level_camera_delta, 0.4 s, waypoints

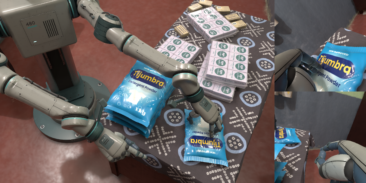R -32 769 349, 46 86 21, 63 -15 -77, 0, tips 33 78 95, 29 110 116, 5 29 74, -8 26 68, -19 29 64. L 225 776 429, 3 100 -2, -79 3 61, 70, tips 15 -5 122, 21 -90 123, 4 -90 123, -12 -91 120, -28 -91 104. Camera 822, -1 79 61, 100 1 0

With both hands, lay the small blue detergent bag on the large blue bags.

R500500500t500500500i500501500m500500500r500500500l501500500 L492521497499505500499t500499500i500500500m500500500r500500500l501501500
